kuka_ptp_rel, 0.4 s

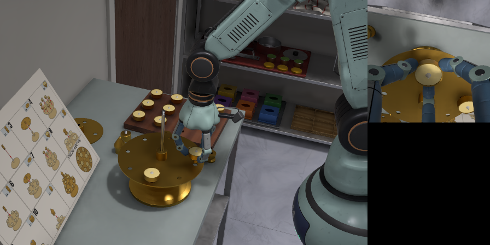R joints 7 6 129 2 38 -62, 338 -44 135, -1 1 -100, 60 80 0, 33, tips 0 -25 146, 21 12 147, -22 12 146. Torso joints 279. Base. Camera 394 942 901, -2 -82 -57, -100 -2 6

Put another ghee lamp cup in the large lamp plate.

PTP_REL {A1 0.05, A2 0.37, A3 -0.11, A4 0.04, A5 -0.24, A6 -0.08}
GRIP(18.6)
